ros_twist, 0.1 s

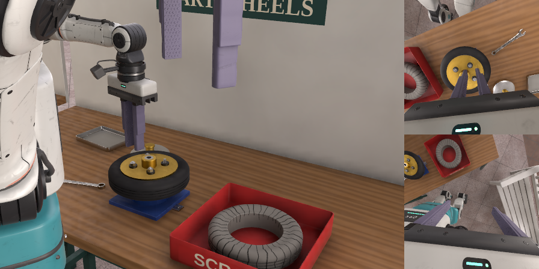R 280 -277 492, 0 0 -100, 0 -100 0, 128. L 370 253 158, 0 0 -100, -36 93 0, 24. Base. Camera 54 -747 620, 41 82 -39, 90 -44 1

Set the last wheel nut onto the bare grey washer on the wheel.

right_twist: {linear: {x: 0.000, y: 0.000, z: 0.000}, angular: {x: 0.00, y: 0.00, z: 0.00}}
right_gripper: {position: 0.128}
left_twist: {linear: {x: 0.164, y: 0.157, z: -0.018}, angular: {x: -0.02, y: -0.02, z: 1.19}}
left_gripper: {position: 0.028}
cmd_vel: {linear: {x: 0.000, y: 0.000}, angular: {z: 0.00}}
